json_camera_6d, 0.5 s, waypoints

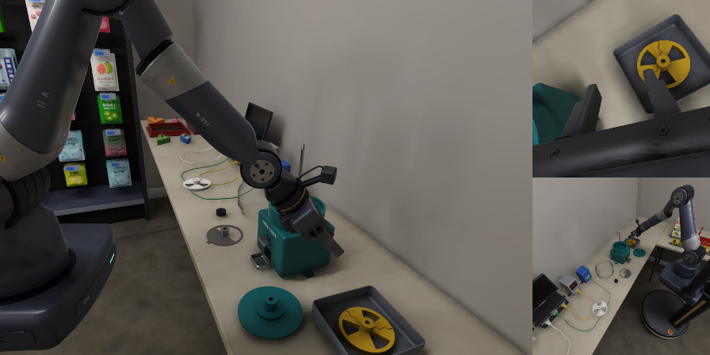R 131 127 609, 64 68 37, 11 39 -91, 50. Camera 518, 5 -92 -39
{"arm": {"position": [0.131, 0.127, 0.609], "rotation": [0.763, -0.623, -0.174, 0.113, 0.394, -0.912], "gripper": 0.050}}

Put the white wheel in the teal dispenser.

{"arm": {"position": [0.000, 0.036, 0.726], "rotation": [0.703, -0.710, 0.040, 0.427, 0.375, -0.823], "gripper": 0.050}}
